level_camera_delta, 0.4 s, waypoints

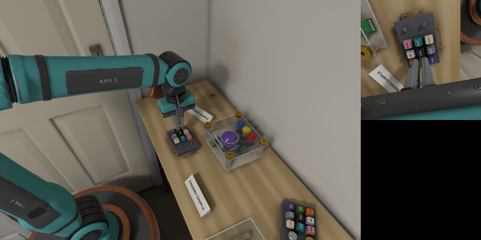R -44 562 546, 0 100 0, -92 0 -38, 7. Camera 632, -5 70 71, 100 7 0

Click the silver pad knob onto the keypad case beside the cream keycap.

R477505614501500500523
